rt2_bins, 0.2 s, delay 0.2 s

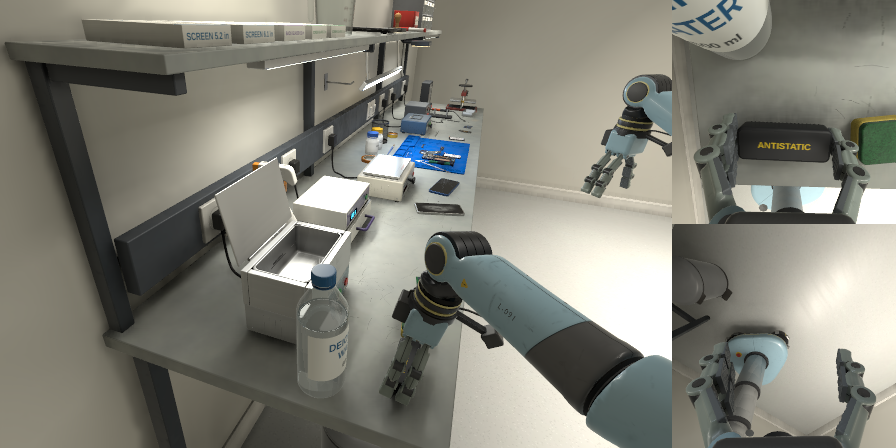R 516 -241 969, 0 0 -100, 0 -100 0, 104. L 370 427 817, 15 15 -98, 71 -71 0, 93. Camera 28 723 1308, 79 -39 -47, -42 -91 4

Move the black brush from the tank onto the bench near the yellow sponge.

0 128 128 128 128 128 128 0 128 128 128 128 128 128 61
